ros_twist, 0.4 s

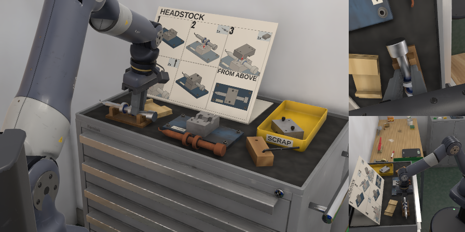R 536 -228 42, 11 11 -99, -78 63 -2, 17. Base. Camera -567 -170 526, 90 -13 -42, -14 -99 2

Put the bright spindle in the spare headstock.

twist: {linear: {x: 0.000, y: -0.001, z: 0.030}, angular: {x: 0.00, y: 0.00, z: 0.00}}
gripper: {position: 0.000}
cmd_vel: {linear: {x: 0.000, y: 0.000}, angular: {z: 0.000}}
